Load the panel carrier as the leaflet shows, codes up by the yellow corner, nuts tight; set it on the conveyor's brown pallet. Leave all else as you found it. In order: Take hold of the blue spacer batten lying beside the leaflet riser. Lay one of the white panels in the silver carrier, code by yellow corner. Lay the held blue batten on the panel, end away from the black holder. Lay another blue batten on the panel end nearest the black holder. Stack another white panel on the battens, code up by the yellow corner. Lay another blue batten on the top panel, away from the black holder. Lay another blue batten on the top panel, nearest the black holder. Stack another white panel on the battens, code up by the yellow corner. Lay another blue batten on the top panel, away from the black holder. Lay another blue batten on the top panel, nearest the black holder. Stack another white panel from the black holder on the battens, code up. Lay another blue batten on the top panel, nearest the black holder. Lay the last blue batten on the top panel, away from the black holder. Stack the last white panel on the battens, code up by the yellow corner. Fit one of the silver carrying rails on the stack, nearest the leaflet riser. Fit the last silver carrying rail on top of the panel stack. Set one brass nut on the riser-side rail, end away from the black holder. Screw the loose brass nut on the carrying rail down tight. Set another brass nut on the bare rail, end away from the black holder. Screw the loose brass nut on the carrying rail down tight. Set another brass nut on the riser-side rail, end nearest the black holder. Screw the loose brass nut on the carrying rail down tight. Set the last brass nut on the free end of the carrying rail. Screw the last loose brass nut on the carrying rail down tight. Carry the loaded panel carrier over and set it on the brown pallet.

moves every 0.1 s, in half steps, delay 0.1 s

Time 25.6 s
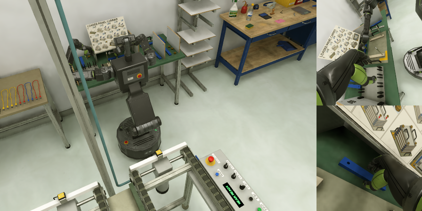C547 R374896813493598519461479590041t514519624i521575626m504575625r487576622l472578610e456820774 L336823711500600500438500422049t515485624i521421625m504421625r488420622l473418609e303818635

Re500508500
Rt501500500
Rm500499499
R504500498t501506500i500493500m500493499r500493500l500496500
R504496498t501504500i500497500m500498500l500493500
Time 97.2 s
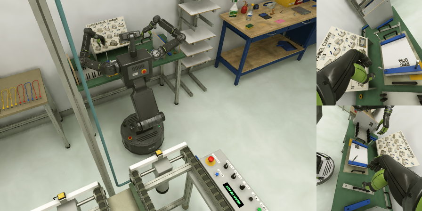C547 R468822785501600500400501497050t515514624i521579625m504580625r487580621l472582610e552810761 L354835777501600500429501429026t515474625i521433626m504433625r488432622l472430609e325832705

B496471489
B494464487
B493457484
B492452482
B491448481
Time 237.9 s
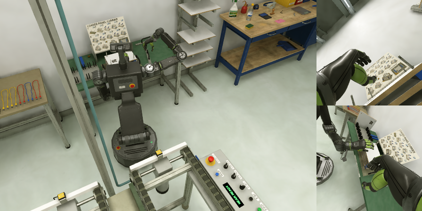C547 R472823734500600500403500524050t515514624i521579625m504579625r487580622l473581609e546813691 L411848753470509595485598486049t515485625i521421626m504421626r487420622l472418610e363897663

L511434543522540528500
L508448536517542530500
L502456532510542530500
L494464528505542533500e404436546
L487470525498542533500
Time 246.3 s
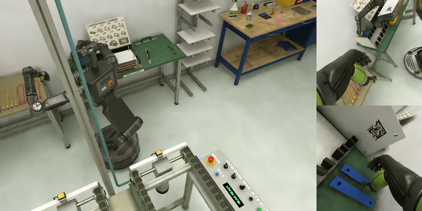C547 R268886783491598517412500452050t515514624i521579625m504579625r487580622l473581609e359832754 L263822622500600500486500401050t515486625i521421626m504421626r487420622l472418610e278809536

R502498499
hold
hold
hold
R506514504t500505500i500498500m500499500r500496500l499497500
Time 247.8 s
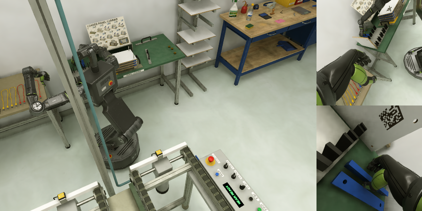C547 R269897784490598517412499452044t515516625i521574625m504575625r487576622l473578609e357839752 L263822622500600500486500401050t515486625i521421626m504421626r487420622l472418610e278809536

Rt500507500i500495501m500494500r500494500l500493500
Rt500508500m500495500r500493500
Rt501513498i500494499m500496499r500493500l500494500
Rt502529491i499484495m500492497r500494500l500494500
Rt504541482i499476492m500488496r500495500
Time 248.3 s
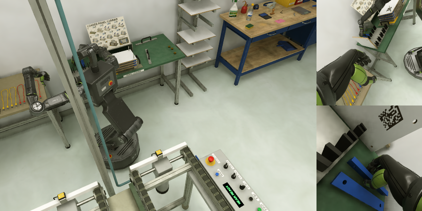C547 R269897784490598517412499452020t516532623i521567624m504568624r487568622l473570609e357839752 L263822622500600500486500401050t515486625i521421626m504421626r487420622l472418610e278809536

Rt504535482i499478492m500488496
Rt504524489i500481494m500492498r500496500l500497500
Rt504525487i500478492m500490497l500497500
Rt504524488m500489497r501494498l500496500
Rt503521490i499481494m500490497l500496500
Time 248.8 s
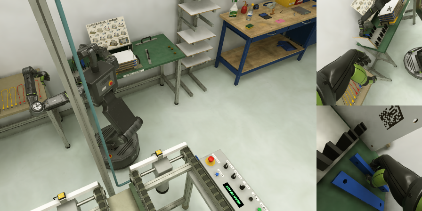C547 R269897784490598518412499452009t516540621i522564624m504563624r487563622l473564609e357839752 L263822622500600500486500401050t515486625i521421626m504421626r487420622l472418610e278809536

Rt502515494i499485496m501493498r501496499
Rt501510497i499491498m501496499r500499500l500499500
Rt500504499i500497499m500499500r499500500l500501500
Rt500500499i500502499m499502500r500502500l500503500
Rt500499499i501504500m499504500r500504500l500505500
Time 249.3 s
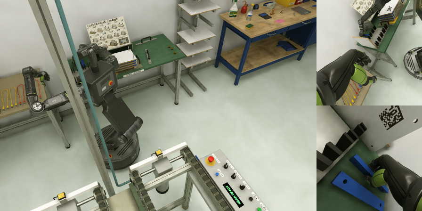C547 R269897784490598518412500452012t516537622i521564624m504563625r487562621l473562609e357839752 L263822622500600500486500401050t515486625i521421626m504421626r487420622l472418610e278809536

Rt500497499i501506500m500506500r500506500l500506500
Rt499480502i500518501m500514501r500515500l499515501
Rt499477503i500521501r500515500l500515500
Rt499483502i499522500m500509500
Rt500494501i499516500r500504500l500505499
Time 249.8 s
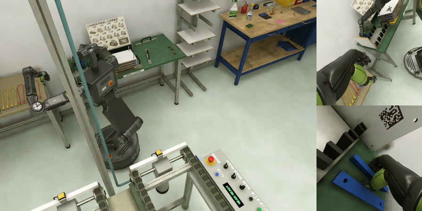C547 R269897784490598518412500452050t515516624i521583625m504578625r487579621l473580609e357839752 L263822622500600500486500401050t515486625i521421626m504421626r487420622l472418610e278809536

Rl500502500
hold
R501498497i500501500
Ri501496501
R499496498i501494501
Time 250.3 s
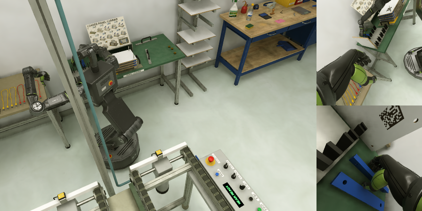C547 R269897784490598518412500452056t515514625i520591625m504579625r487580622l473582609e357839752 L263822622500600500486500401050t515486625i521421626m504421626r487420622l472418610e278809536

R497492497i501494501
R497490497t500501500i500499500
R498488496t500510499i500497500m500498500
R499488498t501520497i500492500m501495500
R497488499t500497500i500496500m500501501
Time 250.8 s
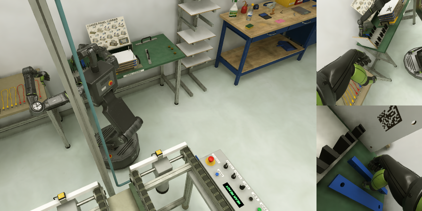C547 R268896783490598518412500452041t515524624i521583626m504577625r487580622l473582609e356838752 L263822622500600500486500401050t515486625i521421626m504421626r487420622l472418610e278809536

R497488497i500496500
R496490495m500503500
R496494495
R496496495
R496498495
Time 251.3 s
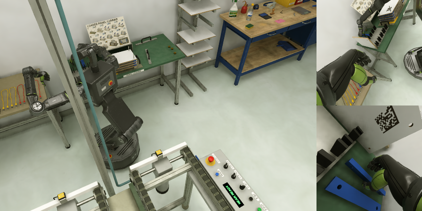C547 R266894782490598518412500452050t515514624i521580626m504579625r487580622l473582609e355837751 L263822622500600500486500401050t515486625i521421626m504421626r487420622l472418610e278809536

R496498495
R494498496
R491498495
R488498492
R488498492
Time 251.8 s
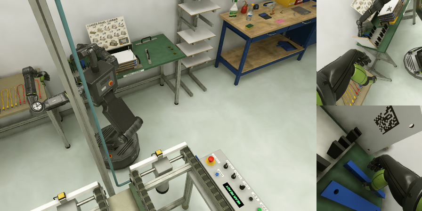C547 R263894781490598518412500452050t515514624i521580626m504579625r487580622l473582609e352837749 L263822622500600500486500401050t515486625i521421626m504421626r487420622l472418610e278809536

R491498493
R492498492
R496498495
hold
hold
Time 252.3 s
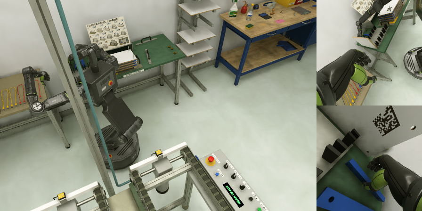C547 R261894780490598518412500452050t515514624i521580626m504579625r487580622l473582609e349837748 L263822622500600500486500401050t515486625i521421626m504421626r487420622l472418610e278809536

R504498500t500507500i500494500m500494500r500494500l500494500
R505498502t500513500i500488500m500488500r500488500l500488500
R506498504t500513500i500487500m500488500r500488500l500489500
Rt500511500i500487500m500488500r500488500l500489500
R505498502t500504500i500493500m500495500r500495500l500495500
R506498504t500504500i500496500m500496500r500495500l500495500
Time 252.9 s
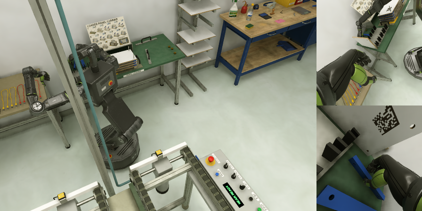C547 R261894781490598518412500452021t515528625i521564626m504564625r487565622l472568609e349837748 L263822622500600500486500401050t515486625i521421626m504421626r487420622l472418610e278809536

R506500504t500501499i500498499m500499500
R506500504t500507498i500495498m500497499
R506498504t501514496i500490497m500496499r500493500l500493500
R506498504t501519494i499488496m500495498
R504498505t502519493i499487496m500496498
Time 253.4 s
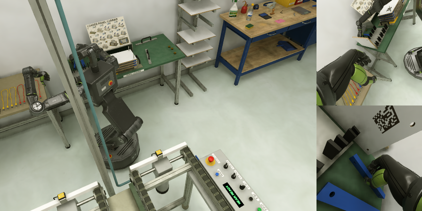C547 R262895782490598518412500452012t515533623i521561625m504560624r487559622l472561610e349837747 L263822622500600500486500401050t515486625i521421626m504421626r487420622l472418610e278809536

Rt502515495m500497499r500498500l500497500
R504498500t502512496i500489497r500497499
Rt502509497i500491497m500498499
Rt502507498i500493498m500499500
R504498500t501504499i499494498m500501500
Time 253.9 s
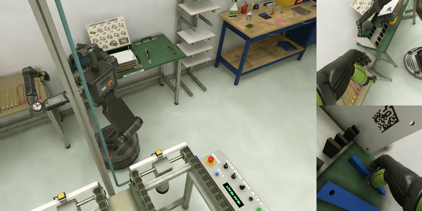C547 R262895783490598518412500452011t515533623i521560625m504559624r487555622l472557609e348837747 L263822622500600500486500401050t515486625i521421626m504421626r487420622l472418610e278809536

Rt501503500i499495499r500499500
Rt501502500i500496499m500501501
Rt501502500i500498500r501500500
Rt500501500i500499500m500499500r500500499
R504496500t500500499i500501499m500500499r500501500l500501500
R507496501t500498499i500503499m500503499r499503500l500504500
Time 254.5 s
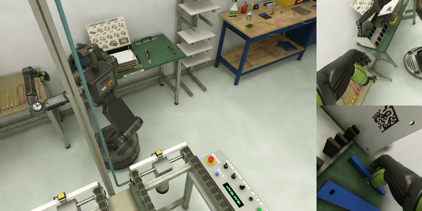C547 R263894783490598518412500452014t515531624i521561626m504559624r487555621l472557609e348837747 L263822622500600500486500401050t515486625i521421626m504421626r487420622l472418610e278809536

R507496501t500495500i500505500m500506500r500506500l500506500
R507496501t500487500i500516500m500514501r500518500l500516500
R509496501t500489500i500513500m500512501
R510498502i500508500m500509501r500513500l500511500
R510498502t500498500l500507500
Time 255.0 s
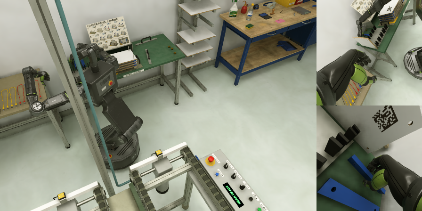C547 R264894784490598518412500452041t515519624i521575625m504574625r487574622l472573610e350837748 L263822622500600500486500401050t515486625i521421626m504421626r487420622l472418610e278809536

R510496502
R510494502
R512490502
R514484503
R518482506
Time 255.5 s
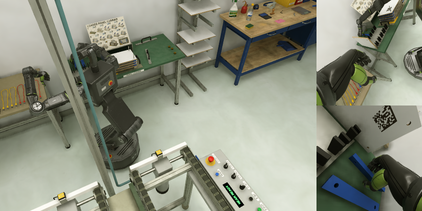C547 R266892785490598518412500452042t515518624i521575626m504575626r487576622l472578610e354837751 L263822622500600500486500401050t515486625i521421626m504421626r487420622l472418610e278809536

R518484508
R521488509
R521490509e515492509
R516494507e509494505
Re501494502
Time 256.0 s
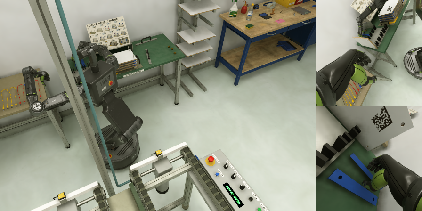C547 R271890787490598518412500452042t515518624i521575626m504575626r487576622l472578610e358835753 L263822622500600500486500401050t515486625i521421626m504421626r487420622l472418610e278809536

hold
hold
hold
hold
R498502496495508498500
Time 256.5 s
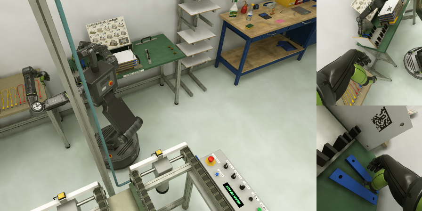C547 R271890787490598518412500452042t515518624i521575626m504575626r487576622l472578610e358834754 L263822622500600500486500401050t515486625i521421626m504421626r487420622l472418610e278809536

R495504493490516498500
R494506490488520496500
R496508491487520495500
R497516493491516495500
R498524496495512498500
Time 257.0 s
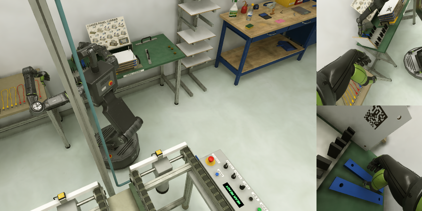C547 R269893785496600509406500467042t515518624i521575626m504575626r487576622l472578610e355835752 L263822622500600500486500401050t515486625i521421626m504421626r487420622l472418610e278809536

R501526497
R502524499
R504514498500500500500
R504504498
hold
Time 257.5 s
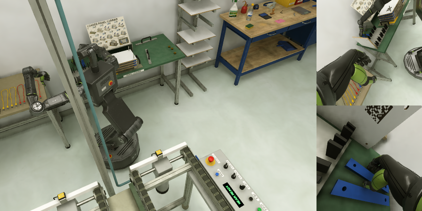C547 R269897785497600508405499470041t515518624i521575625m504575626r487576622l472578610e354838751 L263822622500600500486500401050t515486625i521421626m504421626r487420622l472418610e278809536

hold
R504500500t500511501i500489500m500489500r501489500l500490500
R504498500t501510499i500495499m500497499r501493500l500493500
R504498500t502526493i500485497m500492498r500493500l500493499
Rt504539483i499478493m501488496r500494500l500494499
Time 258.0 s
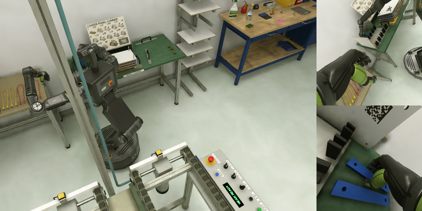C547 R269897784497600508405499469026t516528624i521569625m504570625r488569622l472570609e354838751 L263822622500600500486500401050t515486625i521421626m504421626r487420622l472418610e278809536

Rt504540481i499474492m501486496r500493498
Rt504538482i499474491r501491497l500497500
Ri500474490m500487495
Rt502536483i501475491r501494498
Rt501533485i501478492m500490496r500495499
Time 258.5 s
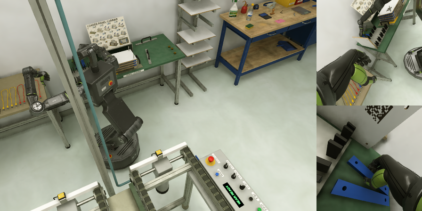C547 R269897785497600508405500469023t517529624i520568625m504567625r488565621l472565609e354838751 L263822622500600500486500401050t515486625i521421626m504421626r487420622l472418610e278809536

Rt500530487i500481494m501491497r500496499
R503492497t499527489i499483495m501492497r500496499
R502470499t499525490m500493497
R502442499t499524491i500484495
R502420499m500493498
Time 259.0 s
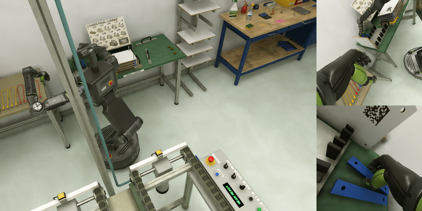C547 R269892785497600508405500470024t517528624i521568625m504567625r487566622l472565609e356835752 L263822622500600500486500401050t515486625i521421626m504421626r487420622l472418610e278809536

R504410498t498523492i500485496
R505402496m501494498
R507394497e507446506 Le500498500
R510392498500498500500e503442501
R511396495e504448498
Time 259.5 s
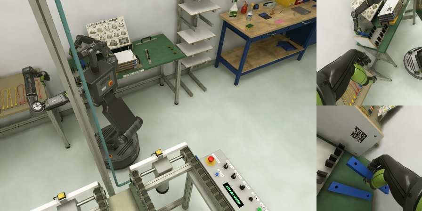C547 R270865784497600508405500469024t516528624i521567625m504567625r487566622l472565609e359822755 L263822622500600500486500401050t515486625i521421626m504421626r487420622l472418610e278809536

R513408495498498501500e501458497
R509424496
R508458499t499525492m500493498
R504482498
hold
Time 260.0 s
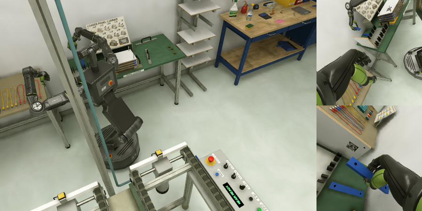C547 R272850784497600508405499468024t515528624i521567625m504567625r487566622l472565609e359814754 L263822622500600500486500401050t515486625i521421626m504421626r487420622l472418610e278809536

hold
Rt499523492i500487496m500494498
Rr501496499 B492498500
Rt499522492i499488496 B478496501
Rt499523492 B463493501
B452491501
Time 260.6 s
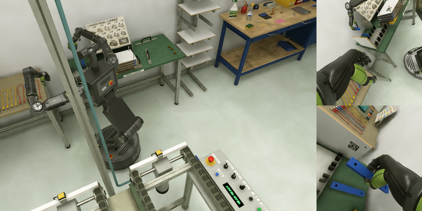C547 R275851782498600507405500468024t515527624i521567625m504567625r488566622l472565609e368814751 L267823620501600500486500401050t515486625i521421626m504421626r487420622l472418610e287810532

Rt500526490i500486496m500493497 B446490501
Rt500527490i500485496 B446490501
B452491501
Rr500495498 B462493501
B476495501
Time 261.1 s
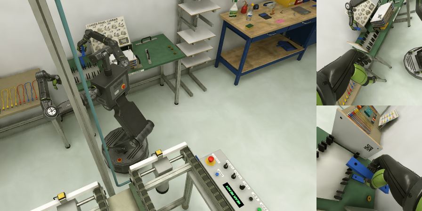C547 R304849770496600508405499468024t515528624i521567625m504567625r488566622l472565609e391815740 L296822608499600500486500401050t515486625i521421626m504421626r487420622l472418610e312809521

B491498500
hold
hold
Rt500526491r501496499
hold
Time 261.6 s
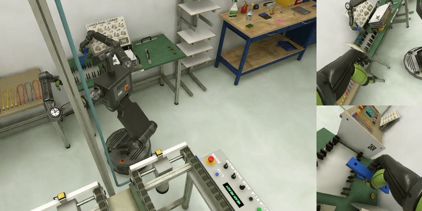C547 R305851769497600507405500468024t515528624i521567625m504567625r488566621l472565609e393815739 L297823607500600500486500401050t515486625i521421626m504421626r487420622l472418610e314809521

hold
hold
Rt500524491i500486496r500496499
hold
hold
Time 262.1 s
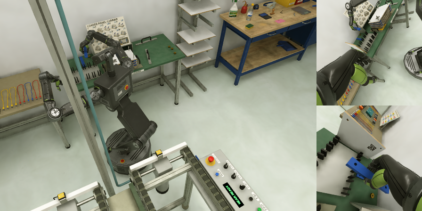C547 R306850769497600508405499468024t515528624i521567625m504567625r488566622l472565609e394815739 L298822607500600500486500401050t515486625i521421626m504421626r487420622l472418610e314809520

R530486494
R563476489500498500500t500526491
R586474488
R595478485500496500500
R599478483500496500500
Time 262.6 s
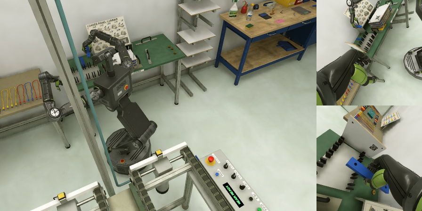C547 R319846766497600508406500467024t515528624i521567625m504567625r488566622l472565609e413815746 L298822606500600500486500401050t515486625i521421626m504421626r487420622l472418610e314809520

R596480482500496500500e600500511
R598480481500496500500e593496505
R600480480498496501500
R600482480498496501500
R599486483499494498500
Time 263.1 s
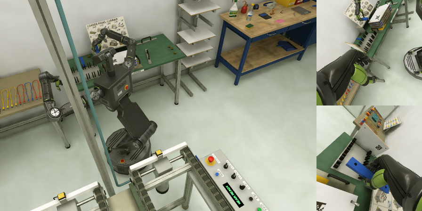C547 R346842762496600508407499463024t515528624i521567625m504567625r488566622l472565609e439816747 L298822607500600500486500401050t515486625i521421626m504421626r487420622l472418610e314809521

R593504485499494498500
R582524490499494498500
R558540493499494498500
R531544496
R512530497500498500500
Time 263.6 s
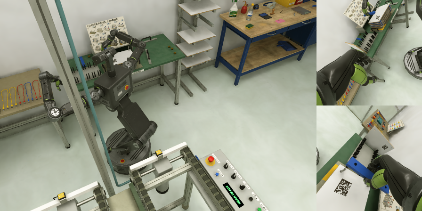C547 R366848759497600508409500458024t515528624i521567625m504567625r488566622l472565609e456821743 L299822607500600500486500401050t515486625i521421626m504421626r487420622l472418610e314809521

R504508498
hold
hold
hold
hold
R501504493500494500500
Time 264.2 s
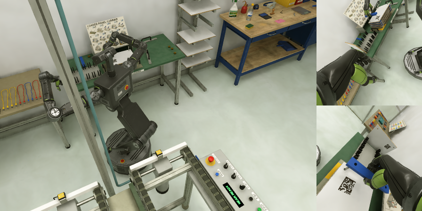C547 R367850759496600508409500458024t515528624i521567625m504567625r488566622l472565609e457821742 L298822607500600500486500401050t515486625i521421626m504421626r487420622l472418610e314809521

R502512488497490499500
R502510490497492499500
hold
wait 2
R502498499
R502500499
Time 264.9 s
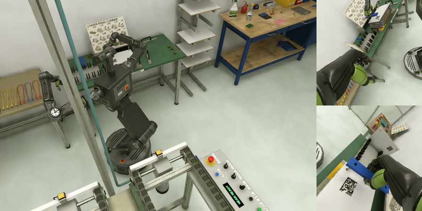C547 R367853757496600506412500453024t515528624i521567625m504567625r488566622l472565609e456821743 L298822607500600500486500401050t515486625i521421626m504421626r487420622l472418610e314809521

hold
R501502497
R501504497501502502500
R502508499
R502508499
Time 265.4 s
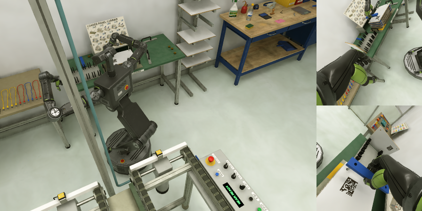C547 R367854758496600507411499454024t515528624i521567625m504567625r488566622l472565609e457822742 L298822607500600500486500401050t515486625i521421626m504421626r487420622l472418610e314809521

R501508497
R501504497
hold
hold
R504500500500498504500
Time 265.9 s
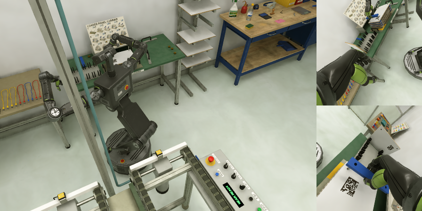C547 R367856757496600506411499454024t515528624i521567625m504567625r488566622l472565609e458822742 L298822607500600500486500401050t515486625i521421626m504421626r487420622l472418610e314809521

R506504500499498509500
R506512500
R504520498502500504500
R502526499
R503524501500500500500
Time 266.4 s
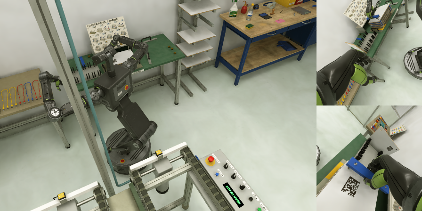C547 R368860757491599506412495453024t515528624i521567625m504567625r488566622l472565609e460823741 L298822607500600500486500401050t515486625i521421626m504421626r487420622l472418610e314809521

R504512498t501525491m501492497r500495498
R504502498
hold
hold
R501514497502500495500
R499530498505500491500
